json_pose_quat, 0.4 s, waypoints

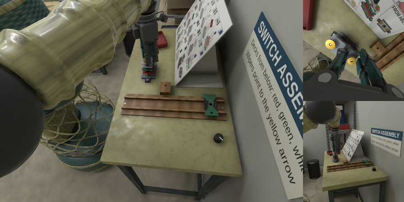R 564 -25 108, 0 0 -100, 38 -93 0, 29. Camera 643 -550 521, -11 59 -80, 99 7 -8
{"arm": {"position": [0.564, -0.025, 0.108], "rotation": [0.002, 0.981, 0.193, -0.001], "gripper": 0.029}}

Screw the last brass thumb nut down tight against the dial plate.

{"arm": {"position": [0.565, -0.035, 0.108], "rotation": [0.000, 0.994, -0.114, -0.002], "gripper": 0.014}}
